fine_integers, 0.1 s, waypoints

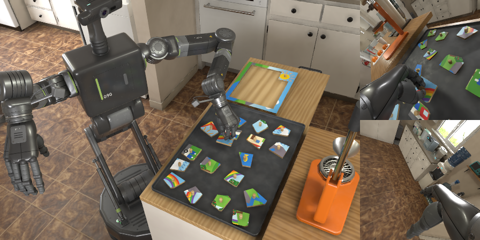R 531 -350 459, 0 0 -100, 92 -39 0, 96, tips 15 -12 123, 21 106 124, 4 106 125, -13 107 122, -28 104 102. L 401 320 72, 0 0 -100, -100 -3 0, 5, tips 15 -35 124, 24 -55 126, 6 -56 125, -10 -40 60, -21 -40 55. Base. Camera 1195 -278 1102, -66 32 -68, 51 86 -8
53149,-35017,45918,-26158,-17360,35,9600,1495,-1203,12306,2111,10564,12424,395,10632,12533,-1254,10667,12163,-2814,10436,10223,40141,32016,7164,-22518,21876,65,515,1518,-3533,12419,2356,-5532,12564,623,-5564,12541,-975,-4048,6042,-2139,-4007,5459,0,0,0

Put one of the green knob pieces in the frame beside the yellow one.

53126,-34981,45939,-26073,-17554,34,9600,1492,-1200,12307,2112,10562,12425,393,10631,12533,-1256,10666,12164,-2816,10434,10224,35644,42989,7481,-25896,17899,112,14,1589,-4021,12305,2286,-5259,12476,603,-5265,12356,-989,-3987,6075,-2105,-4007,5455,-23,14,0
